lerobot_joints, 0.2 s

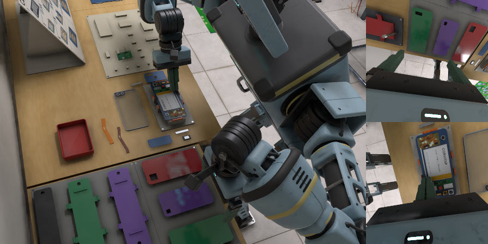R joints 125 52 -85 143 -84 69 1, 328 -104 43, 0 41 -91, 100 0 0, 1. L joints 136 69 -73 123 110 -111 58, 392 327 152, 0 0 -100, 0 -100 0, 110. Torso joints 317. Base. Camera 654 612 867, -29 -55 -79, -93 35 9
{"right_j1.pos": 125.5, "right_j2.pos": 52.3, "right_j3.pos": -84.8, "right_j4.pos": 143.3, "right_j5.pos": -83.7, "right_j6.pos": 68.8, "right_j7.pos": 1.2, "right_grip.pos": 1, "left_j1.pos": 135.7, "left_j2.pos": 69.2, "left_j3.pos": -73.4, "left_j4.pos": 122.9, "left_j5.pos": 110.4, "left_j6.pos": -110.9, "left_j7.pos": 58.3, "left_grip.pos": 100, "t1.pos": 317.1, "forward.pos": 0.0, "left.pos": 0.0, "turn_left.pos": 0.0}

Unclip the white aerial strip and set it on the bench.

{"right_j1.pos": 128.7, "right_j2.pos": 45.4, "right_j3.pos": -86.2, "right_j4.pos": 141.5, "right_j5.pos": -83.0, "right_j6.pos": 75.6, "right_j7.pos": 5.9, "right_grip.pos": 0, "left_j1.pos": 135.7, "left_j2.pos": 69.3, "left_j3.pos": -73.4, "left_j4.pos": 122.9, "left_j5.pos": 110.4, "left_j6.pos": -110.9, "left_j7.pos": 58.2, "left_grip.pos": 100, "t1.pos": 317.2, "forward.pos": 0.1, "left.pos": 0.0, "turn_left.pos": 0.0}
